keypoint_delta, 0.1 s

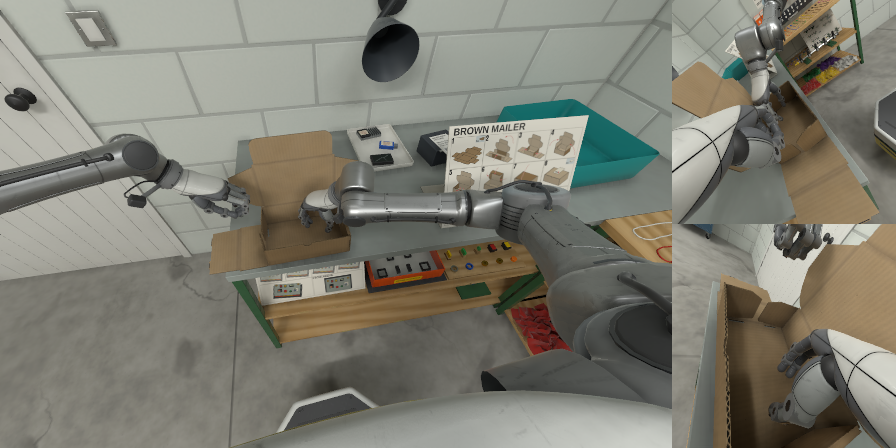R -53 620 491, 1 100 0, -89 1 45, 45, tips 14 20 134, 25 82 135, 7 82 135, -11 44 71. L -288 520 434, 0 100 0, -97 0 -24, 0, tips 26 -85 112, 25 -98 113, 5 -91 120, -14 -85 114. Base. Head -13 51. Camera 1442, 0 78 63, 100 0 0

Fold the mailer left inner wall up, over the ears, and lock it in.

R500531499498500501500499503t500500500m500500500r500500500 L500500500t501499498i500502500m500499500r500500500 B500500500
